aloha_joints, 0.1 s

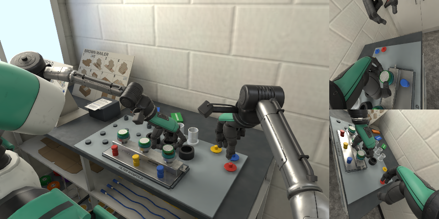R joints 132 74 -103 108 109 -68 -7, 493 -259 186, 1 0 -100, 75 66 0, 34, tips 15 22 124, 24 71 126, 6 72 125, -10 40 66, -22 39 60. L joints 126 25 -111 102 95 -44 32, 495 -65 100, -1 0 -100, -67 75 1, 21, tips 17 -22 107, 17 -70 108, 7 -45 63, -10 -43 56, -22 -41 51. Torso joints 220. Base. Camera -6 -434 564, 71 54 -45, 59 -80 -2
[2.208, 0.430, -1.930, 1.784, 1.653, -0.776, 0.555, 0.21, 0.017, -0.022, 0.107, 0.017, -0.070, 0.108, 0.007, -0.045, 0.063, -0.010, -0.043, 0.056, -0.022, -0.041, 0.051, 2.299, 1.294, -1.799, 1.882, 1.896, -1.187, -0.129, 0.35, 0.015, 0.022, 0.124, 0.024, 0.071, 0.126, 0.006, 0.072, 0.125, -0.010, 0.040, 0.066, -0.022, 0.039, 0.060, 0.220, 0.000, 0.000, 0.000]

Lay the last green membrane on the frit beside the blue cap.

[2.196, 0.427, -1.935, 1.773, 1.644, -0.769, 0.553, 0.06, 0.016, -0.026, 0.105, 0.017, -0.065, 0.106, 0.007, -0.044, 0.063, -0.010, -0.043, 0.055, -0.021, -0.041, 0.051, 2.299, 1.294, -1.799, 1.882, 1.896, -1.187, -0.129, 0.35, 0.015, 0.023, 0.124, 0.024, 0.071, 0.125, 0.006, 0.071, 0.125, -0.010, 0.040, 0.066, -0.021, 0.039, 0.060, 0.220, 0.000, 0.000, 0.000]
